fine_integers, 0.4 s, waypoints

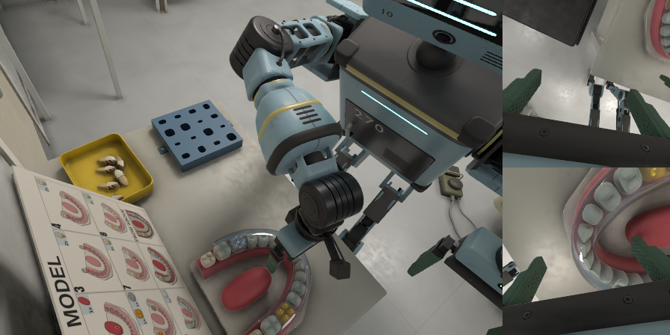R 511 57 70, -1 -2 -100, 99 -14 0, 110. L 462 273 223, 0 0 -100, 0 -100 0, 110. Base. Camera 788 126 644, -48 -38 -79, -73 67 12
51111,5693,7035,23634,20484,-317,11000,46174,27338,22338,-31415,-10,-4,11000,0,0,0

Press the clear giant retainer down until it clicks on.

51228,5677,9222,23684,20447,-350,11000,46168,27329,22385,-31418,-8,-14,11000,-38,-38,-3
